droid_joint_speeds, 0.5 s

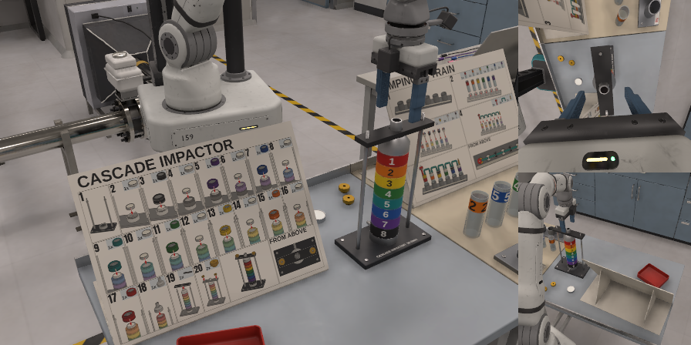R joints -30 29 89 0 62 -72, 553 291 307, 0 1 -100, 98 22 1, 73. Torso joints 543. Base. Camera 1304 -193 683, -83 24 -51, 30 95 -3

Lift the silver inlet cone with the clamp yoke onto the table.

[0.00, 0.13, 0.14, 0.00, -0.27, 0.00, 0.34, 0.000, 0.000, 0.000, 0.000]
